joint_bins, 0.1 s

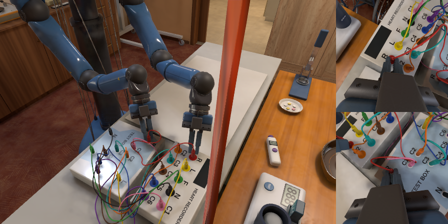R joints -32 40 81 -22 -92 34, 678 57 72, 58 -8 -81, -14 -99 -1, 12. L joints 3 54 55 22 -81 -38, 811 173 82, 47 -35 -81, -60 -80 0, 12. Torso joints 532. Base. Camera 1224 -94 677, -69 29 -66, 40 92 -1

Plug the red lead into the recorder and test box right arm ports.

128 127 126 128 130 129 0 128 128 125 128 131 127 1 128 128 128 128
